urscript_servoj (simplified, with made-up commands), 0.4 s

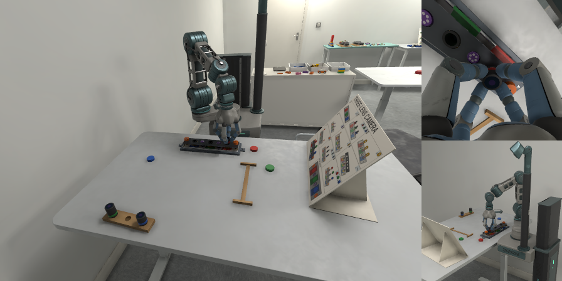R joints 59 -104 -5 134 1 52 -43, 330 36 64, 0 -1 -100, 5 100 -1, 24, tips 0 -21 156, 22 0 157, 0 22 156, -21 0 157. Torso joints 578. Base. Camera 1165 189 568, -82 -23 -52, -23 97 -7
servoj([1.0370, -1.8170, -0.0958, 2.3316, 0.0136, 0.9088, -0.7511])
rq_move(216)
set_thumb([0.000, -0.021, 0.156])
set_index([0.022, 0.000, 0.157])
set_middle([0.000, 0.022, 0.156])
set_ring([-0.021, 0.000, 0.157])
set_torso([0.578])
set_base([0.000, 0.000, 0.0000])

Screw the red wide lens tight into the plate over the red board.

servoj([1.1000, -1.8644, -0.0648, 2.2948, 0.0082, 0.9118, 0.1338])
rq_move(240)
set_thumb([0.000, -0.014, 0.153])
set_index([0.009, 0.000, 0.151])
set_middle([0.000, 0.010, 0.150])
set_ring([-0.008, 0.000, 0.150])
set_base([0.000, 0.000, 0.0001])
